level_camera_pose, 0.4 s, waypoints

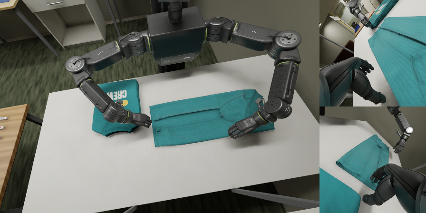R -151 735 277, 1 100 0, 100 -1 5, 42, tips 13 12 105, 18 66 105, 3 66 105, -11 67 102, -23 68 92. L 329 726 214, 2 99 -14, 97 1 23, 68, tips 12 1 105, 18 -79 105, 3 -79 105, -11 -80 102, -23 -78 90. Base. Camera 815, -7 89 45, 100 8 0
R462684319501600500600499505042t500500500i500500500m500500500r500500500l500500500 L582682303502599486597501523068t500500500i500500500m500500500r500500500l500500500 B500500500

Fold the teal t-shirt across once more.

R464683320500600500600500506042r500499500l500499500 L584682304502599486598501522068r500501500l500498499 B500496500
